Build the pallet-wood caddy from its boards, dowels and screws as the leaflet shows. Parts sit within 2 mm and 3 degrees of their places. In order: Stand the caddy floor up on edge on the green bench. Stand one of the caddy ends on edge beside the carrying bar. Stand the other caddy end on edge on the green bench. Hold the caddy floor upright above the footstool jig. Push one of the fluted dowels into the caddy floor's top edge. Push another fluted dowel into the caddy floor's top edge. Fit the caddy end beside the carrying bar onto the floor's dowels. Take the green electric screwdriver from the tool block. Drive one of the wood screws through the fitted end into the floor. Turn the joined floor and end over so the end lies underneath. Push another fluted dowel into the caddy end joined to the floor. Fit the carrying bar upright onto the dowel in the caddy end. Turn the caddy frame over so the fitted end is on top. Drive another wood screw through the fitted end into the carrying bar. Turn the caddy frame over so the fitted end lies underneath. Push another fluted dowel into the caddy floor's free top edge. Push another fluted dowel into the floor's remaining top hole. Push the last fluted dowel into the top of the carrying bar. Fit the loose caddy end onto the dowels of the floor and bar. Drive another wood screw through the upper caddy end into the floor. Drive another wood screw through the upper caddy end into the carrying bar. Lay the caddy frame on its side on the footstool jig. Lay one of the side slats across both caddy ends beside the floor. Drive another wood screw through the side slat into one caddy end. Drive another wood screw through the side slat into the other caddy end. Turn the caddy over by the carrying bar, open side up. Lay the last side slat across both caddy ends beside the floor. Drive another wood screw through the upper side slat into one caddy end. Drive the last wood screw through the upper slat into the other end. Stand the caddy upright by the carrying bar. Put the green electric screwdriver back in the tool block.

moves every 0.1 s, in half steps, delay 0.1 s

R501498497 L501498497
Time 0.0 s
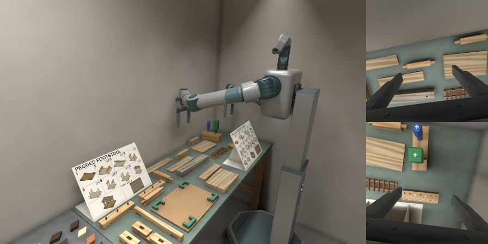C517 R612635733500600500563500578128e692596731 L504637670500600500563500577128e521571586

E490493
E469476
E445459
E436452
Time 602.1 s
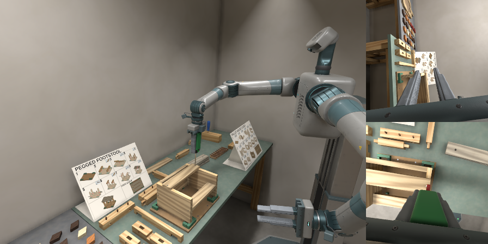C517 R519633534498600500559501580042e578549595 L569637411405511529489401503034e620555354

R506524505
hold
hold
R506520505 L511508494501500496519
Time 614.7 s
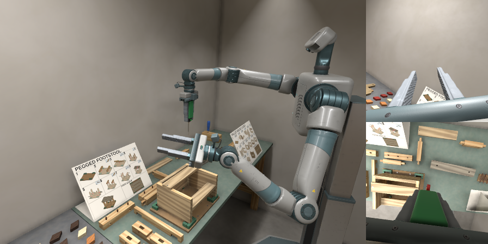C517 R509592558500600500562500579042e582526604 L477584444403490520522448582053e616636417

L547620554521514466500
L553618555523514466500e552516505
L559618553523512466500e554514504
L564614549523512466500e554514506
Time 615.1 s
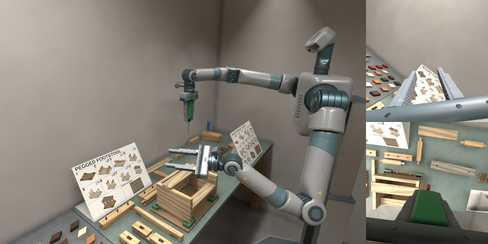C517 R509592558500600500562500579042e582526604 L485606454404507528517433573053e626639419

L570612549523510466500e556514512
L574608548522508464500
L580606548522508464500
L584604547522506464500
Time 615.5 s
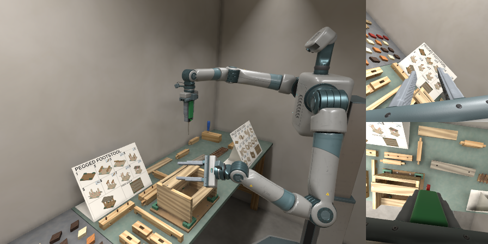C517 R509592558500600500562500579042e582526604 L497626462409522536505421562053e637642421

L590602545524506463500
L593596542524504463500
L599592540523504461500
L603588541523502461500
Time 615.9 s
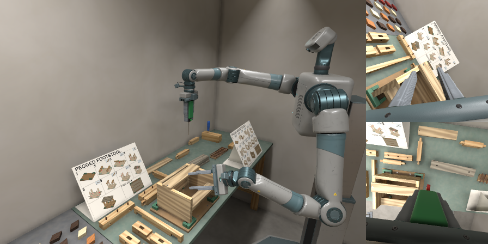C517 R509592558500600500562500579042e582527604 L510642469416534542491415551053e647643423

L607586539523502461500
L605582540521500462500
L594576539520500464500
L563566541514500472500
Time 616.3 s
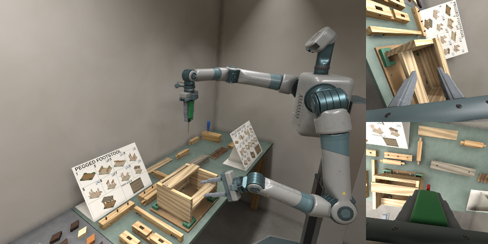C517 R509592558500600500562500579042e582527604 L528657475426546548471413539053e660644427

L529556539511500482500
L500540534505500490500
L486526523
L487512512
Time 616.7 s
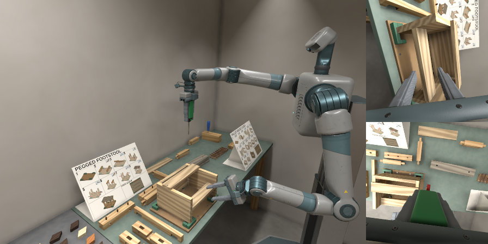C517 R509592558500600500562500579042e582527604 L535668482432552552459415532053e664644431

L495504506
hold
hold
hold
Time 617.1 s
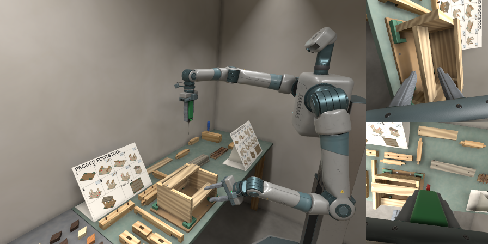C517 R509592558500600500562500579042e582527604 L533670484432552552458415532053e662645433

hold
hold
L500498500
hold
hold
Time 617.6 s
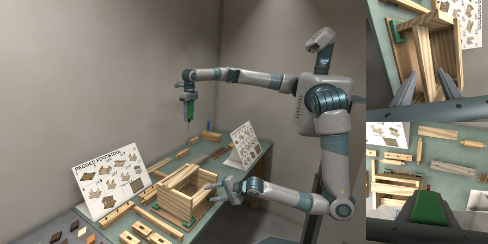C517 R509592558500600500562500579042e582527604 L533670484432553552458415532053e662645433

L502498499
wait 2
L495502506
L488508510
L475518521
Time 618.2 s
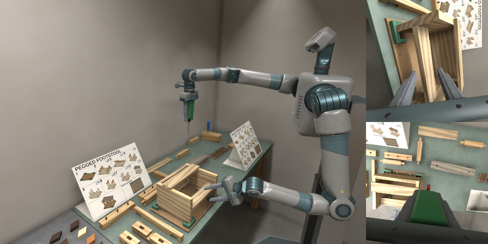C517 R509592558500600500562500579042e582527604 L532670484432552552458415532053e661645433

L463526529
L457532535
L455534537
L460532534
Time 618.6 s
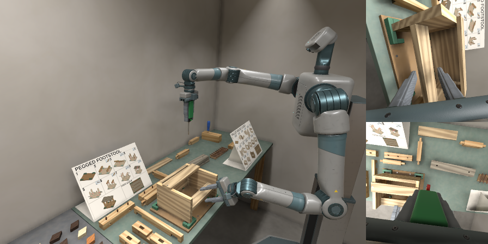C517 R509592558500600500562500579042e582527604 L526675488432552552458415532053e656646436

L465524530
L473514521
L481502519
L485486513
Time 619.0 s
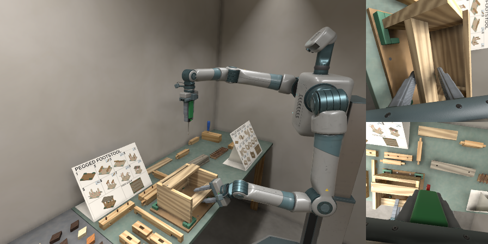C517 R509592558500600500562500579042e582526604 L520680493432552552458415532053e649647441

L487472512
L484456516
L479446519501498502500
L476442522
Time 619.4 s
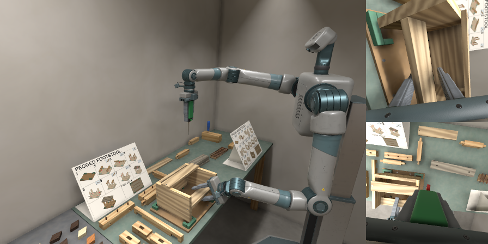C517 R509592558500600500562500579042e582526604 L516676495432553552458415532054e645648444

L474442523
L470442524
L470444524
L469448527
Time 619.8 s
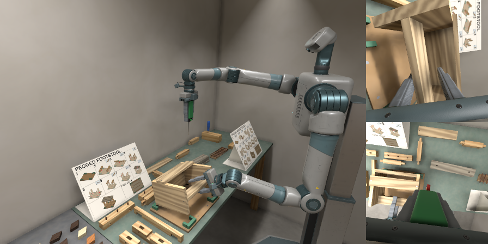C517 R509592558500600500562500579042e582526604 L512668499432552551458415532054e641648447

L471452526500500500460
L476462522500500500460
L484474516500500500460
L495488506500500500490
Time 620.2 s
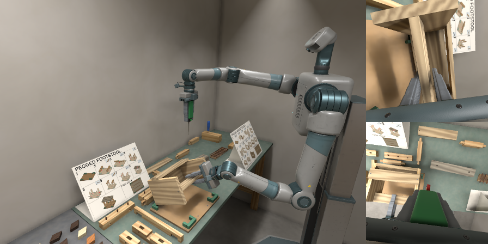C517 R509592558500600500562500579042e582526604 L506659504431551552459414531018e632647452

L503496501499500498491
L503498501499500498491
L503498501499500498491
hold
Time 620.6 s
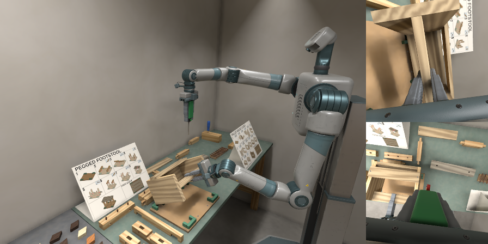C517 R509592558500600500562500579042e582526604 L505658504432552552459414531018e632647452

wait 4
L502490499
L502480499497502499500
L503458501492504496500
L501436502488506495500
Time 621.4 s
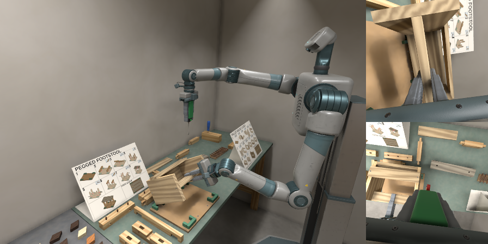C517 R509592558500600500562500579042e582526604 L505657504434555551456417534018e629647452

L495418506480510498500
L491406511475514502500
L494404513470518499500
L492410509470520499500
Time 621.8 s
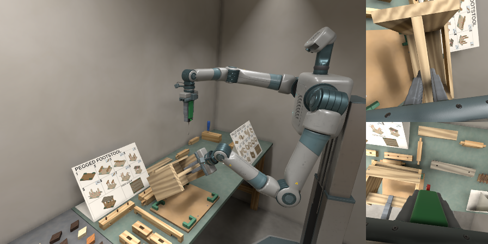C517 R509592558500600500562500579042e582526604 L505645504442569544453428551018e613643452

L492424509471524501500
L492438509471526503500
L493448511471528503500
L494456508471530503500
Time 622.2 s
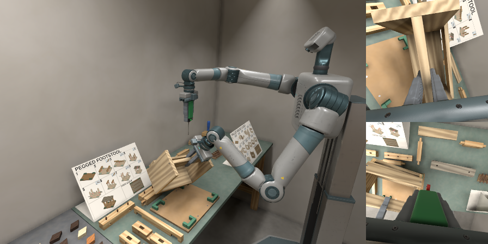C517 R509592558500600500562500579042e582526604 L503636505451578538459441569018e599637450

L494464508471530503500
L494470508474532504500
L495474506477532505500
L497476505478534505500
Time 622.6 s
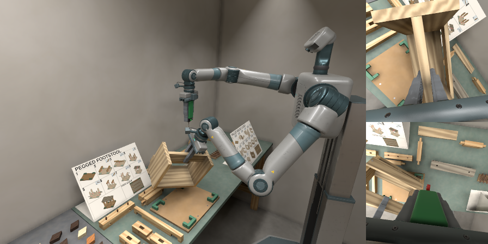C517 R509592558500600500562500579042e582526604 L501632507459586531474457586018e585628449

L497480505478534505500
L497482505478536505500
L497486505481536506500
L499488504482538508500
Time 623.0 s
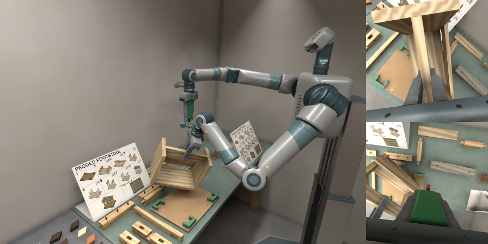C517 R509592558500600500562500579042e582526604 L500630507465590526494470595018e577622447

L501490504482538508500
L501490504483538507500
L501492504484538509500
L501494504486540509500
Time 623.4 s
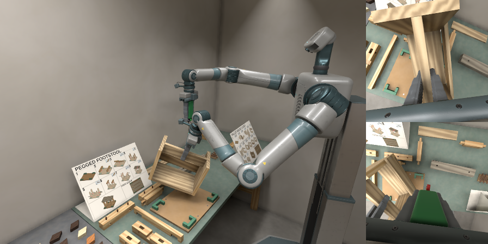C517 R509592558500600500562500579042e582526604 L499630508469592522521484596018e571616443

L503496501486540509500
L503496501486540509500
L503496503487540511500
L503498503487540512500
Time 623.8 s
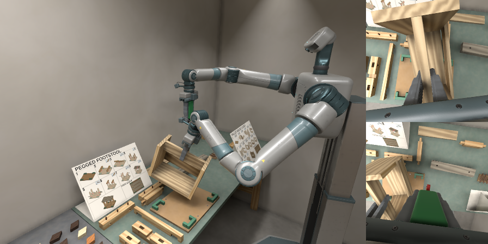C517 R509592558500600500562500579042e582526604 L499632508470593521546495589018e569612440

L505494503489540512500
L504490501489540512500
L504486501489540512500
L506484500490542514500
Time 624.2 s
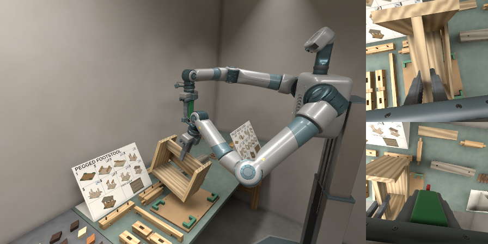C517 R509592558500600500562500579042e582526604 L499632508470593521564504576018e568610437

L506482500490542516500
L506482500490540516500
L506482500490538516500
L506482500493538517500
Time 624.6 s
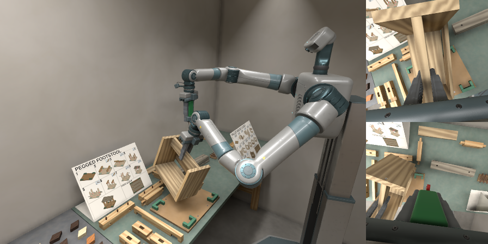C517 R509592558500600500562500579042e582526604 L499631508468592522583516554018e566606432

L508486499493540517500
L510488497492540519500
L510490497492538519500
L510488497492536521500
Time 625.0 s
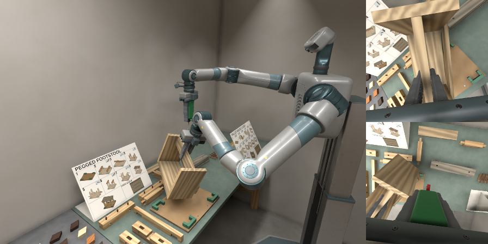C517 R509592558500600500562500579042e582526604 L500630508465590525591527531018e566604426

L510492497495536523500
L511492496493536525500
L511494496493536525500
L513498496494534527500
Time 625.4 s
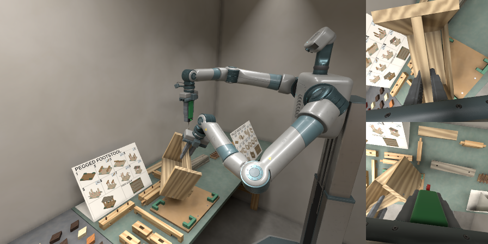C517 R509592558500600500562500579042e582526604 L501631507460587529592539511018e568604421

L513502496496532528500
L513504494497532530500
L515510493495530531500
L512514492496530533500
